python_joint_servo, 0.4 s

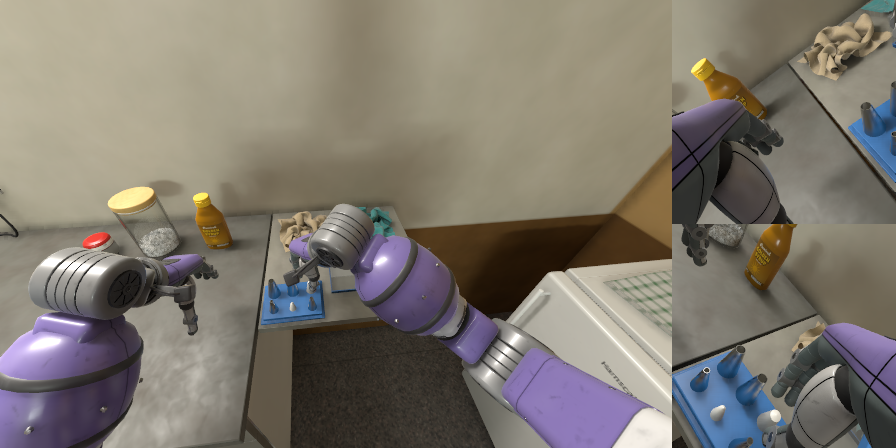R joints 47 16 -47 113 24 -90 30, 437 19 1004, 0 0 -100, 89 46 0, 27, tips 15 26 125, 23 68 126, 7 68 126, -10 40 66. L joints 20 21 -1 133 18 -102 15, 401 220 1015, 0 -1 -100, -100 0 0, 96, tips 15 12 123, 21 -106 124, 4 -106 125, -13 -107 122. Torso joints 525. Base. Head -6 40. Camera 106 -8 1430, 76 -8 -64, -10 -100 0
right.servo_j([0.826, 0.285, -0.815, 1.979, 0.410, -1.573, 0.516])
right.gripper.move(0.027)
right.move_thumb(0.015, 0.026, 0.125)
right.move_index(0.023, 0.068, 0.126)
right.move_middle(0.007, 0.068, 0.126)
right.move_ring(-0.010, 0.040, 0.066)
left.servo_j([0.345, 0.364, -0.021, 2.316, 0.323, -1.773, 0.269])
left.gripper.move(0.096)
left.move_thumb(0.015, 0.012, 0.123)
left.move_index(0.021, -0.106, 0.124)
left.move_middle(0.004, -0.106, 0.125)
left.move_ring(-0.013, -0.107, 0.122)
torso.move(0.525)
base.move(0.000, 0.000, 0.000)
head.move(-0.100, 0.701)

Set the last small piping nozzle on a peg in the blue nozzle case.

right.servo_j([0.775, 0.433, -0.718, 2.052, 0.436, -1.580, 0.571])
right.gripper.move(0.028)
right.move_ring(-0.010, 0.040, 0.065)
left.servo_j([0.342, 0.364, -0.024, 2.313, 0.320, -1.770, 0.269])
torso.move(0.526)
head.move(-0.102, 0.703)
